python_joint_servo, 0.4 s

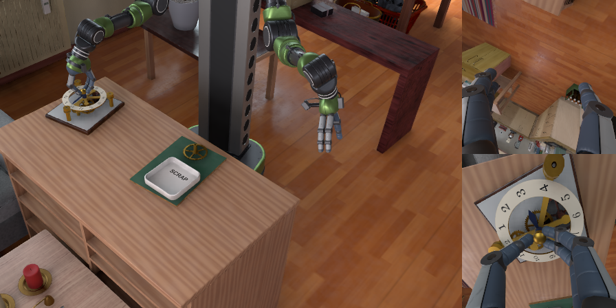R joints 6 1 97 -11 -59 -164, 537 -288 901, 0 0 -100, -94 35 0, 13, tips 0 -17 144, 12 13 146, -12 13 146. L joints 41 35 73 -29 -110 -44, 532 686 1057, 33 34 -88, -94 6 -33, 126, tips 0 75 145, 12 -74 147, -12 -74 147. Torso joints 746. Base. Camera 1766 919 2073, -68 -31 -67, -45 89 4
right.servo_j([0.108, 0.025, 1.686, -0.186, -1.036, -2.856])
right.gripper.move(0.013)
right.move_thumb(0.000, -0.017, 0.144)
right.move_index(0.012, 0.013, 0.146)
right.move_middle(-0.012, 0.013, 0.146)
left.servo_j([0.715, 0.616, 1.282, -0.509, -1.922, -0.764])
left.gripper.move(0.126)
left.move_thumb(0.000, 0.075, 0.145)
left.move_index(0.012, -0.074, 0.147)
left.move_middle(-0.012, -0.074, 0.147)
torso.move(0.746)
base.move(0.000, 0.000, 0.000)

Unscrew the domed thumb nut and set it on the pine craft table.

right.servo_j([0.012, 0.106, 1.592, -0.619, -1.368, -2.035])
right.gripper.move(0.021)
right.move_thumb(0.000, -0.021, 0.144)
right.move_index(0.012, 0.017, 0.146)
right.move_middle(-0.012, 0.016, 0.146)
